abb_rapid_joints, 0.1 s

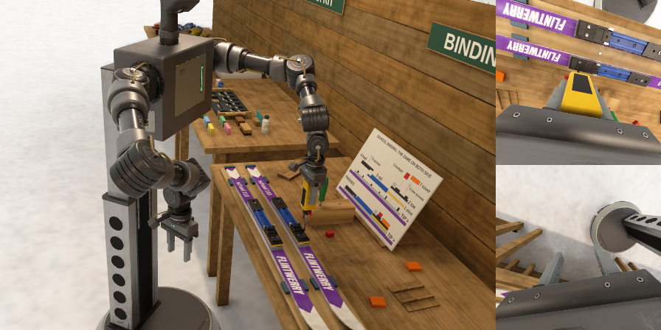R joints 77 56 -121 135 -63 -34 -90, 280 -340 953, 0 0 -100, -95 31 0, 58. L joints 93 -3 -118 68 -66 13 22, 572 36 1036, 0 1 -100, -62 78 0, 42. Torso joints 915. Base. Camera 840 -1385 1836, -30 85 -44, 93 36 8
T_ROB_R: MoveAbsJ [76.9,56.0,-121.3,134.8,-62.6,-34.0,-89.6], vmax, fine, tool0;
T_ROB_R: g_MoveTo 57.9;
T_ROB_L: MoveAbsJ [93.3,-2.7,-117.5,68.4,-65.5,12.8,21.6], vmax, fine, tool0;
T_ROB_L: g_MoveTo 41.8;
Set_torso [915.0];
Set_base [0.0,0.0,0.0];

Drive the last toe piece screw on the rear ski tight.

T_ROB_R: MoveAbsJ [77.0,56.1,-121.3,134.7,-62.6,-33.7,-89.8], vmax, fine, tool0;
T_ROB_L: MoveAbsJ [93.3,-2.8,-117.5,68.0,-65.6,13.0,21.4], vmax, fine, tool0;
T_ROB_L: g_MoveTo 31.8;
Set_base [0.1,0.0,0.0];
